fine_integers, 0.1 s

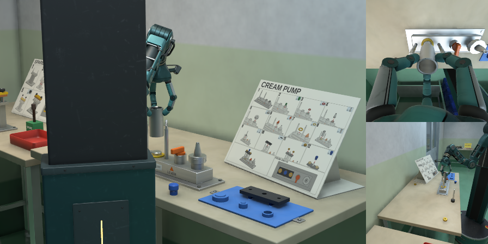R 423 -218 1040, 0 0 -100, -100 -2 0, 39, tips 0 -27 152, 25 14 152, -24 14 152. Base. Camera -1322 74 1397, 95 -21 -22, -21 -98 0
42335,-21812,103992,-22434,21957,-20,3892,0,-2720,15241,2471,1426,15199,-2385,1377,15214,0,0,0

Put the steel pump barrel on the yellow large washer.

42263,-21702,103784,-22434,21956,-33,2407,0,-1325,14733,664,822,14423,-686,777,14514,2,0,0
